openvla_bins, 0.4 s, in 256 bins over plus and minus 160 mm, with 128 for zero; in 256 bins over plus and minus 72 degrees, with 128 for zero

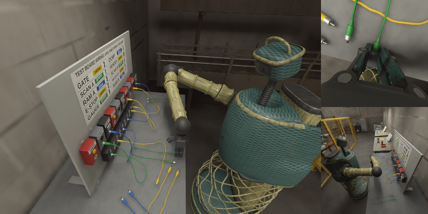R 117 289 996, -2 81 58, 10 -58 81, 26. Base. Camera 831, 2 -81 -58

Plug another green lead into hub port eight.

130 98 100 128 130 125 153 128 128 128
